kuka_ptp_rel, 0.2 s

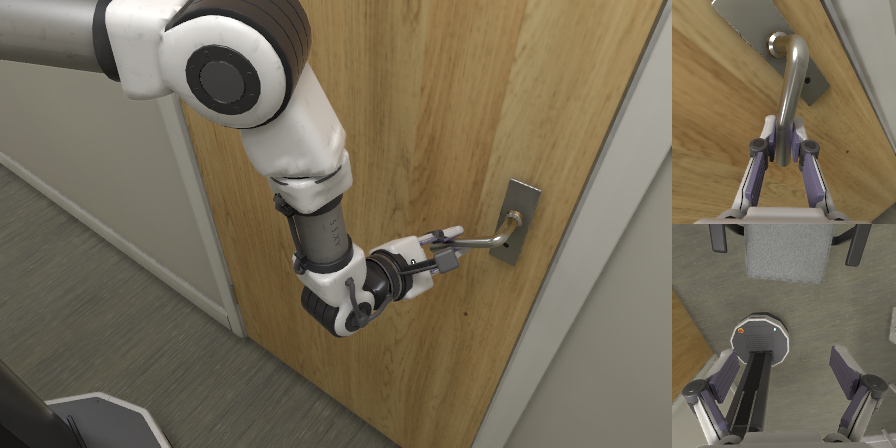R joints 141 0 99 0 -41 0, 563 -249 1179, 0 0 -100, 0 -100 0, 96. L joints 93 41 85 -130 -73 129, 421 741 967, 2 97 -25, 71 -18 -68, 15. Torso joints 830. Camera 694 313 1521, -54 43 -73, 64 76 -3

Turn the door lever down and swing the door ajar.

R: PTP_REL {A1 -0.06, A2 0.07, A3 -0.08, A4 -0.05, A5 -0.04, A6 0.00}
L: PTP_REL {A1 0.29, A2 -0.82, A3 1.84, A4 -0.62, A5 -1.19, A6 1.48}
L: GRIP(0.0)
